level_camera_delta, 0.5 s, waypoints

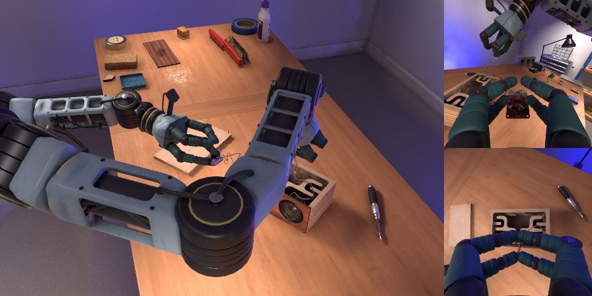R 162 585 719, 14 89 44, 79 17 -59, 0, tips 19 -7 109, 19 7 109, -19 7 110, -19 -7 110. L -17 595 714, 84 7 -54, -51 -23 -83, 4, tips 19 11 129, 19 -9 129, -19 -23 132, -19 22 132. Camera 779, 1 64 77, 100 -2 0

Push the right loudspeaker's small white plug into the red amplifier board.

R459486496522427493500t500500499i500499499m500497498r500503498 L500500500500500500501t500500500i500499500m500514496r500486496
